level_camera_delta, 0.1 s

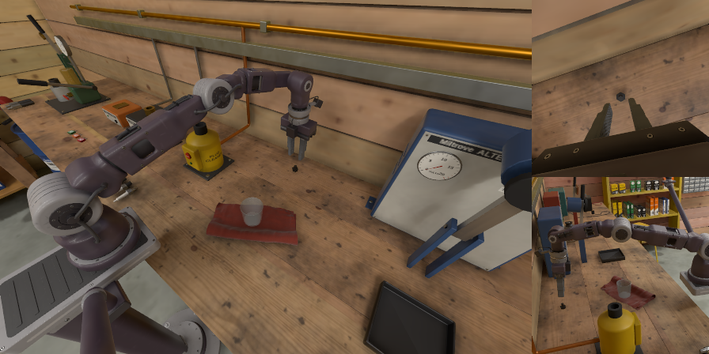R 112 445 594, 6 100 7, 75 0 -66, 34. Camera 531, 0 69 73, 100 0 0

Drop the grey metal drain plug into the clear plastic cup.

R500503500500500500500
